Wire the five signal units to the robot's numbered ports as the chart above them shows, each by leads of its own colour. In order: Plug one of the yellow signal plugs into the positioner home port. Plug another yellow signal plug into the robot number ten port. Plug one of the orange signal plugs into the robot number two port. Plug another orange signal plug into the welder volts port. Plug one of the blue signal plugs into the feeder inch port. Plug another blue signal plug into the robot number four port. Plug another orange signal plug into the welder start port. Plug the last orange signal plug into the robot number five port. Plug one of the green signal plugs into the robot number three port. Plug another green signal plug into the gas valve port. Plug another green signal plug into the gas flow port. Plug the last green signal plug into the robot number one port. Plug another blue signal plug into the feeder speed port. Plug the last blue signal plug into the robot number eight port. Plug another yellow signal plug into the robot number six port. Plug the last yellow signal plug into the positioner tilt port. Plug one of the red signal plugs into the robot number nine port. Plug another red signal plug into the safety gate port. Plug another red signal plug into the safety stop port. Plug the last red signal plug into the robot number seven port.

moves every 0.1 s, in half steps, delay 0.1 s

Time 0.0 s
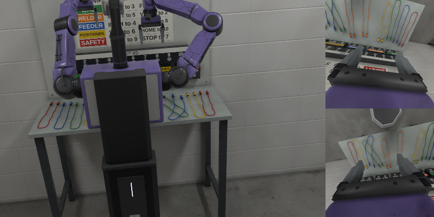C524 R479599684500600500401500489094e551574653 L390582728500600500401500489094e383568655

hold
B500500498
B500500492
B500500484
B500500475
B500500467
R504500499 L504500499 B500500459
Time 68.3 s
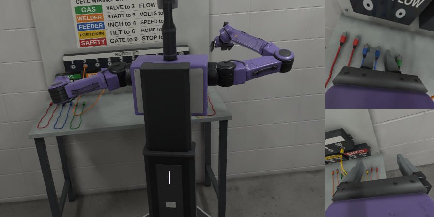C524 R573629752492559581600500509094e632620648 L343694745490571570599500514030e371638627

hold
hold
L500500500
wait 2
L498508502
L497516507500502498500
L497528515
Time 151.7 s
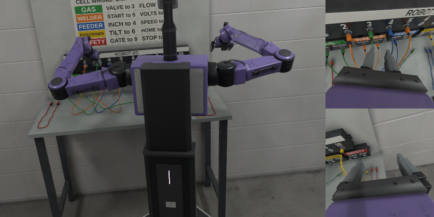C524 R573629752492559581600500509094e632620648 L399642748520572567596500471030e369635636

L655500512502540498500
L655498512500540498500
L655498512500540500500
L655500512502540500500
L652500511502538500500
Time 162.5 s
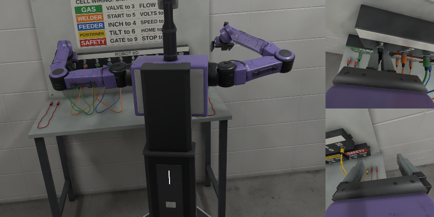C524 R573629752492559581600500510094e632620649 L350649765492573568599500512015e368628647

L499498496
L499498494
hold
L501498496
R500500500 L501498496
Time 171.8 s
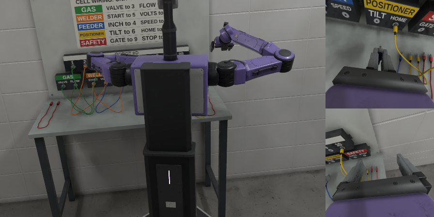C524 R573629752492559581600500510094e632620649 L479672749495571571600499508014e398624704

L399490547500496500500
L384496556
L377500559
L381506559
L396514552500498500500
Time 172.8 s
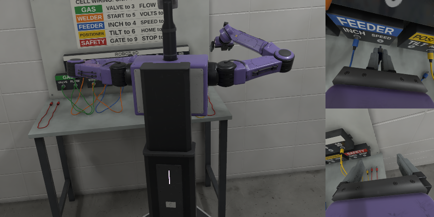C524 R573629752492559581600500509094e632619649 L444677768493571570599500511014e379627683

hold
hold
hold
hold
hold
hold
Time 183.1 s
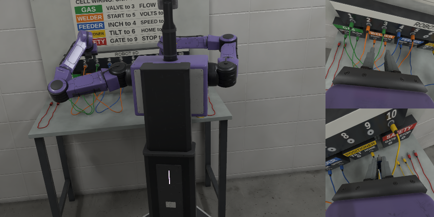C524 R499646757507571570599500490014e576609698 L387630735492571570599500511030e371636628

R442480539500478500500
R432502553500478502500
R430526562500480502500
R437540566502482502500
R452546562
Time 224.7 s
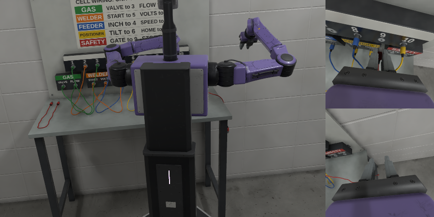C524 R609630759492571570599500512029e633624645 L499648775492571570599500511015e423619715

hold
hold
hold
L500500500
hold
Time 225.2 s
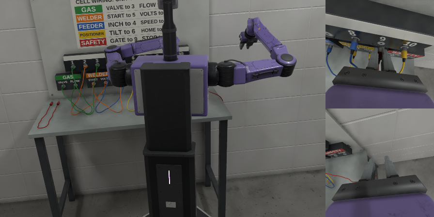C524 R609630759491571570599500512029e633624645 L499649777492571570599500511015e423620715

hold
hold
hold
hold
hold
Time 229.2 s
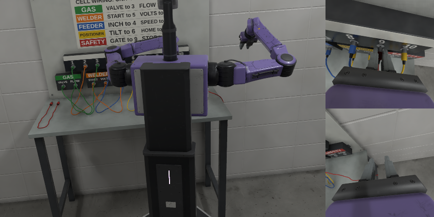C524 R609630759491571570599500512029e633624645 L499649779494572569600500509015e423621716

L496500525
R499502506500500500500 L498500523
L499500508
R499502504 L501500496
L501500494
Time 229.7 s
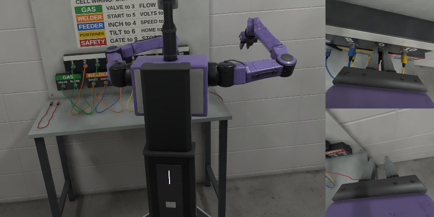C524 R609630759492571570599500512029e633624645 L499649781494572569600500509015e424621716

hold
hold
hold
hold
hold
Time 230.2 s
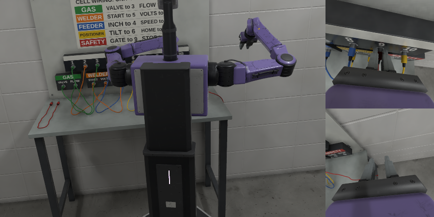C524 R609630759491571570599500512029e633624645 L499649781494571570600500509015e423621716

hold
hold
hold
hold
hold
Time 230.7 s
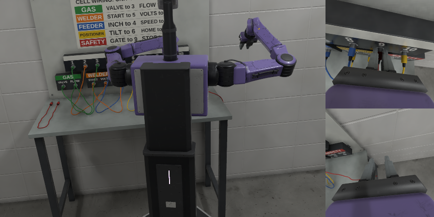C524 R609630759492571570599500512029e633624645 L499649781494571570600500509015e423621716

hold
hold
hold
hold
hold
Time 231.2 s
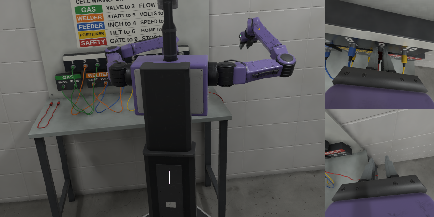C524 R609630759492571570599500512029e633624645 L499649781494571570600500509015e423621716

hold
hold
hold
hold
L501500496498500500515
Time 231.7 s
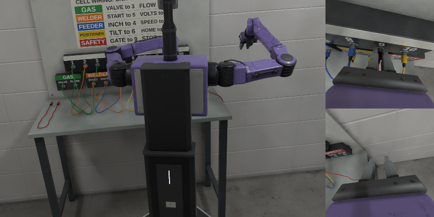C524 R609630759491571570599500512029e633624645 L499649781494571570600500509015e423621716

hold
hold
hold
R494502503500502500500 L499494496
R481506506500506500500 L501480486
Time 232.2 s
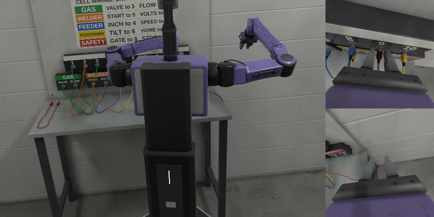C524 R609630759492571570599500512029e633624645 L499649780494572570600500509030e423620716

R465514508500512500500 L497466472
R449530511500516498500 L488456459
R436550516500520498500 L469456451
R424574518502524500500 L447464447
R416592519502526500500 L425472445e419492470
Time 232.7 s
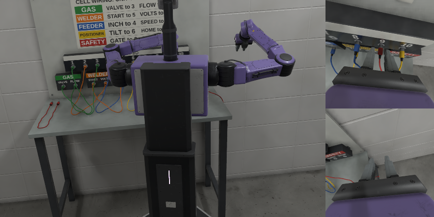C524 R601635761498571570600500502029e632625650 L497643774494571570600500509030e419616714

R414608520502526500500 L400480443e403500459
R414614520500526500500 L382482444e388506445
R414618520500526500500e468544567 L368484447
R414616520500526500500e460546572 L362484448500498500500
R414618520500526500500 L359486451
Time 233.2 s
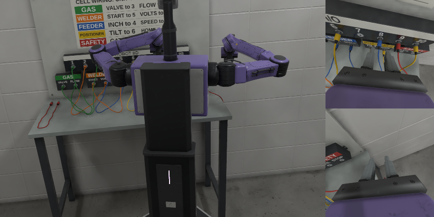C524 R587655765510571570599500486029e629629659 L479639764494571570600500508030e402616706

R416618519502528500500 L359486453
R416618517502528500500 L358486455
R418618517502526500500 L358486455
R418616517500526500500 L358486455
R426604516500522500500 L358484455
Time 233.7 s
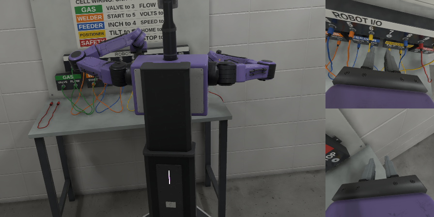C524 R568680769524570567594500467029e615640677 L449635754494571570600500509030e377620680

R439584511500518500500 L360484455
R459558508500514500500 L360484455500498500500
R476534502 L360484455
L360486455
R498504500 L360488455
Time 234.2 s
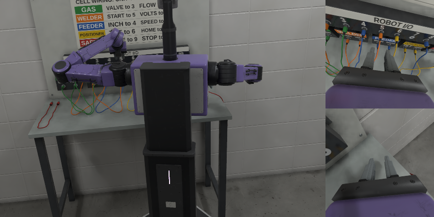C524 R559694771531571564590500456029e606645683 L424633746494571570600500509030e369623655

L361488454e507524375
L364490456500498500500
L375492460
L399496468
L429498477
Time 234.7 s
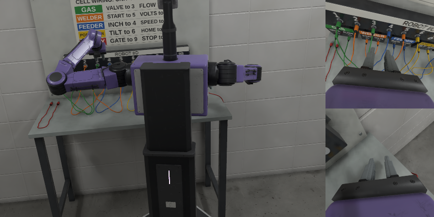C524 R558695771531571564590500456029e606645684 L397630738493571570600500510030e369628630

hold
hold
L496500499
R500500500
hold
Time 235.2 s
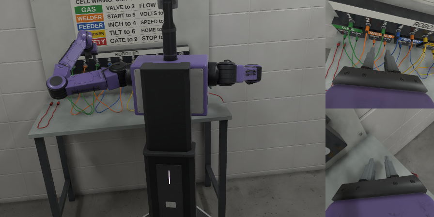C524 R558695771531571564590500456029e606645684 L388630735493571570599500510030e371630625

hold
hold
R509492496498504500503
R521484494492510503507
R539470489487520508500
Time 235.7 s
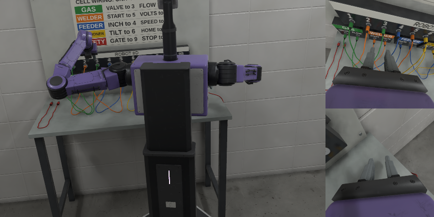C524 R559694771532571563589500455036e606645684 L387630735493571570599500510030e371630625

R552462482482530511500
R561462479480534514500
R562466474478536514504
R564478472481536516500
R561486468481536516500e518490487
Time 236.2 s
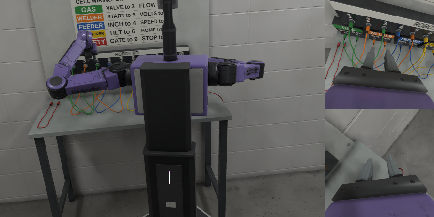C524 R570687767537581545577500437040e610639683 L387630735493571570599500510030e371630625

R565498466482538515500
R566508461483540517500
R570514459483542519500
R573518456486544521503
R573518456486544521500
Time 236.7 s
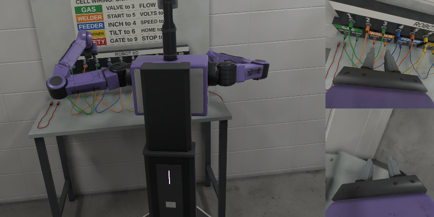C524 R584688760536590526557501418043e614639678 L387630735493571570599500510030e371630625

R571520456488544521500
R564522460488542521500
R559528465489538520500
R551536470491536520500
R546546475493534520500
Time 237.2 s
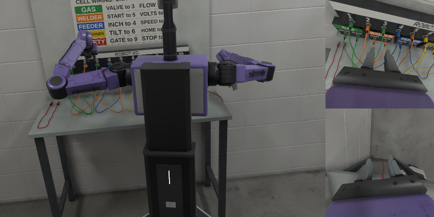C524 R596693752527596509532500405043e619640672 L387630735493571570599500510030e371630625

R543558478495534519500
R539566481495532519500
R532564484497530517500
R526556489499524514500
R515538493
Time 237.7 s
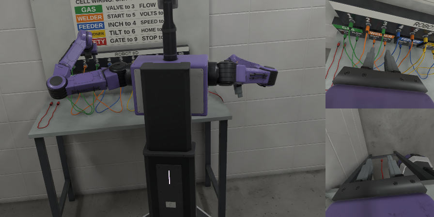C524 R603704749517598502513500401043e621645668 L388630735493571570599500510030e371630625

hold
hold
R500500500500502500500
hold
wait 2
R500508498499502504500
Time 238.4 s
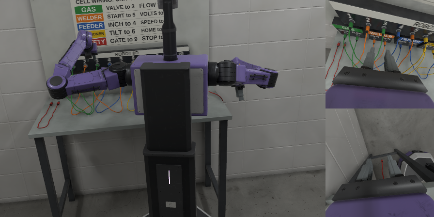C524 R605707748514599501508500400043e621647667 L388630735493571570599500510030e371630625

R497518494498506511500
R492536491498514521500e496530489
R488550488499520529500e498536480
R487560484501526536500e499542474
R487564484503528538500
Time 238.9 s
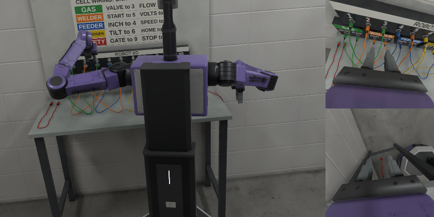C524 R603714746501600500499500400043e620651665 L387630735493571570599500510030e371630625

R485566482503528540500
R485566484505528540500e504528467
R483566485507528539500e506522466
R485566486509528539500e508516466
R483566487510528541500e508516464
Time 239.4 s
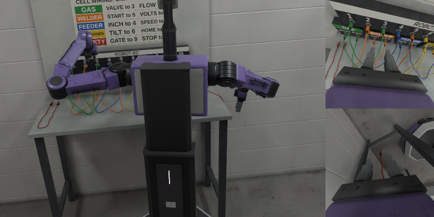C524 R600727743475597505480500402043e621657658 L388630735493571570599500510030e371630625

R485564486512528541497e506520466
R486562488513528540500e504522465
R488562488515528538500e502524465
R488560490517528536500e498524468
R488560490517528536500e495526472
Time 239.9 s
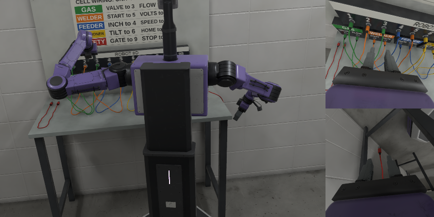C524 R597740741452586520462500408040e622661652 L388630735493571570599500510030e371630625

R489558494516524532500e490526479
R485556497515522526500e488528488
R478558504512518522500
R471560509511516518500
R466556514e467534520
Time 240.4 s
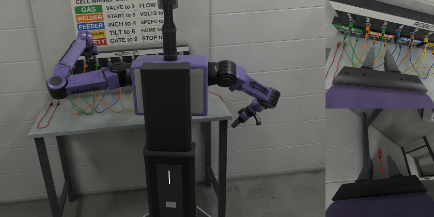C524 R593751741441573535449500414040e618668650 L388630735493571570599500510030e371630625

R468548516505506507500e470526524
R478530514
R487516508
hold
hold
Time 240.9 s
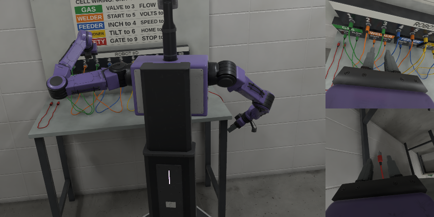C524 R589757743440570538446500416040e614671653 L387630735493571570599500510030e371630625

hold
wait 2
R494508503500500500496
R485516509498500500492
R476526515
R471530520500500498497
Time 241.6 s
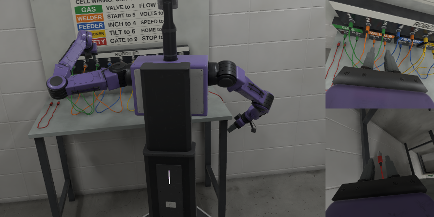C524 R588759744440570538446500416032e612672655 L388630735493571570599500510030e371630625

R473530519500500498500
R475526517
R482518511
hold
hold
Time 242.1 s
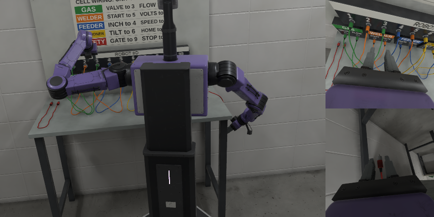C524 R583764747440571538446500416029e606675660 L387630735493571570599500510030e371630625

hold
hold
R500500500500500500470
hold
hold
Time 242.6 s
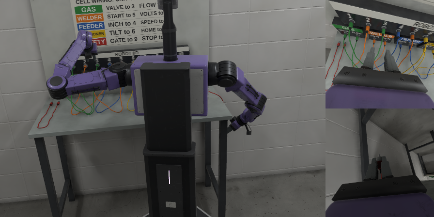C524 R583764747441571538446500416014e606675660 L388630735493571570599500510030e371630625

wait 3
R510494500497498494500
R522486500494494489500
R542474498488488480500
R558464495482484471500
R570458495479480463500
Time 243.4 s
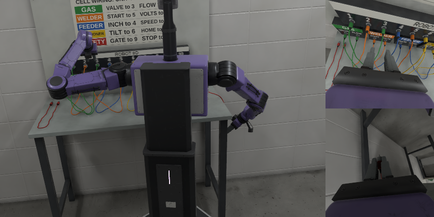C524 R587762747444576533449500414014e608673660 L388630735493571570599500510030e371630625

R574452495478478459500
R575448496480476457500
R571444497480476457500
R565442500482478457500
R557438502484478456500
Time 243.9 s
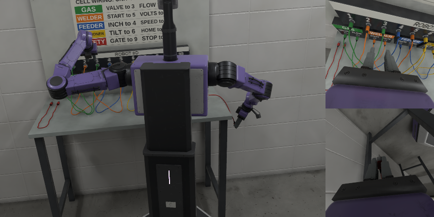C524 R602751746466593513465500407014e616659666 L388630735493571570599500510030e371630625

R552436505486478456500
R546432506485476454500
R542430509487476454500
R542428509487476454500
R541426511489476453500
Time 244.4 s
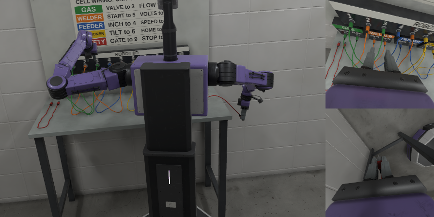C524 R611738747495600502480500402014e618649670 L388630735493571570599500510030e371630625

R539424511492476455500
R531422513494474454500
R525420516496472456500
R515418518498470456500
R508416521500468457500
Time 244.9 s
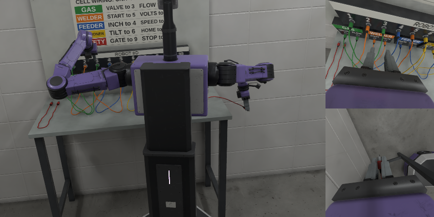C524 R617725750522598499495500400014e618641673 L388630735493571570599500510030e371630625

R502414522501466459500e500460510
R498412523503466461500
R496414523505466462500
R492416524506466464500
R486420523506466468500
